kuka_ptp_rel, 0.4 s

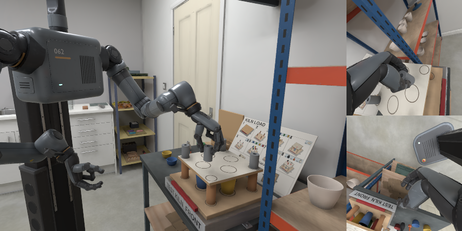R joints 13 51 -107 121 -46 -66 -86, 237 -43 111, 86 47 -21, -18 -12 -98, 38, tips 17 20 123, 26 74 125, 6 74 125, -13 40 66. L joints 25 21 -34 101 5 -81 47, 609 112 233, 0 0 -100, -100 -7 0, 23, tips 17 -28 124, 25 -66 125, 6 -68 125, -13 -42 56. Torso joints 880. Base. Camera 783 -541 498, -42 88 -21, 90 43 0

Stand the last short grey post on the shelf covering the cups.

R: PTP_REL {A1 -0.03, A2 -0.10, A3 -0.01, A4 -0.02, A5 0.01, A6 -0.10, A7 -0.07}
R: GRIP(37.7)
L: PTP_REL {A1 6.14, A2 -5.11, A3 -3.23, A4 -10.98, A5 0.41, A6 4.82, A7 0.01}
L: GRIP(7.8)
